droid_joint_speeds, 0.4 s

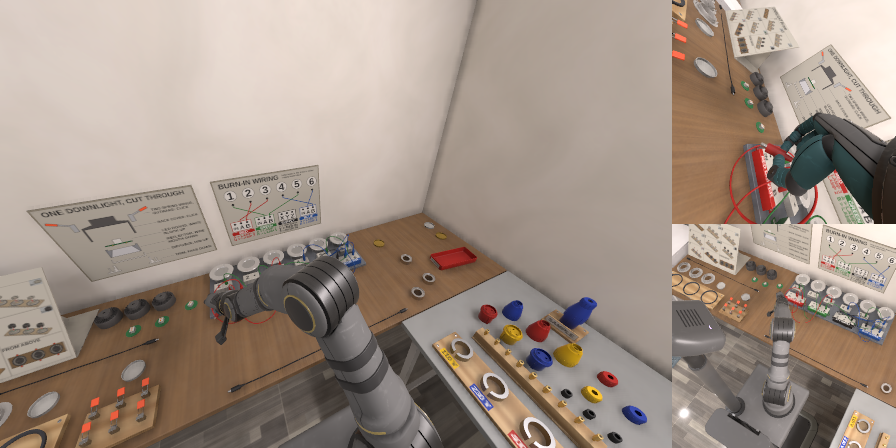R joints -17 31 13 106 11 -12 -31, 547 272 143, 35 3 -94, 72 64 28, 1, tips 16 29 90, 16 47 91, 5 38 53. Torso joints 566. Base. Camera 20 123 756, 75 -34 -57, -42 -91 0

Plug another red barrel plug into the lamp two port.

[0.27, 0.23, 0.08, -0.34, -0.61, -0.05, -0.26, 0.99, 0.000, 0.000, 0.000, 0.000, 0.000, 0.000, 0.000, 0.000, 0.000, 0.000, 0.000, 0.000, 0.000]
